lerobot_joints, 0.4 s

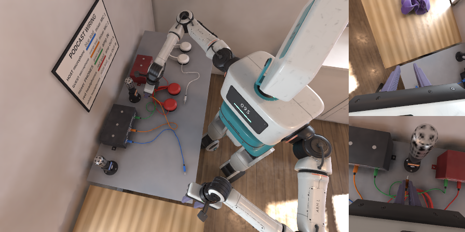R joints 50 93 -68 121 -116 69 78, 378 -478 881, 24 -21 -95, -67 -74 -1, 10. L joints 81 46 -81 116 -111 85 107, 488 162 958, 33 -6 -94, 57 -78 26, 46. Torso joints 383. Base. Camera 553 160 1854, -22 -39 -89, -85 52 -1
{"right_j1.pos": 50.0, "right_j2.pos": 92.8, "right_j3.pos": -67.5, "right_j4.pos": 121.3, "right_j5.pos": -116.4, "right_j6.pos": 69.0, "right_j7.pos": 78.2, "right_grip.pos": 8, "left_j1.pos": 81.4, "left_j2.pos": 46.0, "left_j3.pos": -80.9, "left_j4.pos": 115.8, "left_j5.pos": -111.1, "left_j6.pos": 84.7, "left_j7.pos": 107.2, "left_grip.pos": 36, "t1.pos": 382.9, "forward.pos": 0.0, "left.pos": 0.0, "turn_left.pos": 0.0}

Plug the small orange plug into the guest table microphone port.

{"right_j1.pos": 47.7, "right_j2.pos": 91.6, "right_j3.pos": -69.5, "right_j4.pos": 116.1, "right_j5.pos": -118.2, "right_j6.pos": 64.6, "right_j7.pos": 76.4, "right_grip.pos": 0, "left_j1.pos": 81.4, "left_j2.pos": 46.0, "left_j3.pos": -80.9, "left_j4.pos": 115.9, "left_j5.pos": -111.1, "left_j6.pos": 84.7, "left_j7.pos": 107.3, "left_grip.pos": 36, "t1.pos": 383.0, "forward.pos": 0.0, "left.pos": 0.0, "turn_left.pos": 0.0}
